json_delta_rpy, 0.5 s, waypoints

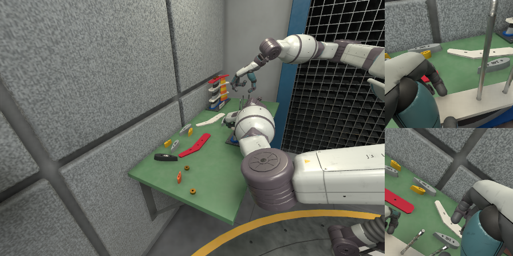R 603 -501 1094, 0 -1 -100, 97 -22 1, 35, tips 23 20 141, 23 97 142, 8 54 93. L 627 -399 900, -11 -43 -90, -97 25 0, 26, tips 25 -28 133, 25 -92 137, 9 -56 78. Base. Camera 587 525 1422, 28 -83 -49, -96 -28 -8

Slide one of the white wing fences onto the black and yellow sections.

{"right": {"position": {"x": 0.0, "y": 0.2, "z": 0.0}, "thumb": {"thumb_x": -0.1, "thumb_y": -0.1, "thumb_z": 0.0}, "index": {"index_x": -0.3, "index_y": -0.2, "index_z": -0.1}, "middle": {"middle_x": 0.0, "middle_y": 0.3, "middle_z": 0.8}}, "left": {"position": {"x": -0.1, "y": -0.3, "z": -19.2}, "rotation": {"roll": -0.1, "pitch": -0.1, "yaw": 0.0}, "grip": 0.09, "thumb": {"thumb_x": 0.3, "thumb_y": -9.1, "thumb_z": -2.9}, "index": {"index_x": 1.1, "index_y": 8.9, "index_z": -2.8}, "middle": {"middle_x": 0.0, "middle_y": -0.1, "middle_z": -0.1}}, "base": {"forward": 0.0, "left": -0.1, "turn_left": 0.0}}
